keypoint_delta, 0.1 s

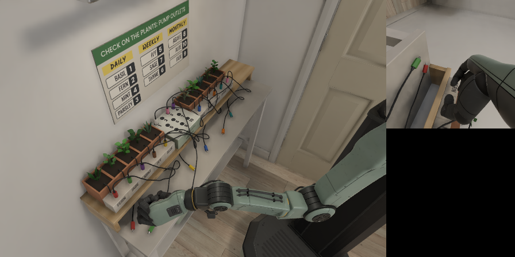R -152 774 404, -67 44 59, -68 -4 -73, 12, tips 23 34 129, 24 79 130, 8 52 90, -14 48 80. Base. Camera 884, 0 72 70, 100 0 0

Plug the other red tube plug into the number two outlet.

R468538477513507507505508502t500500500m500500500r500500500 B500500500
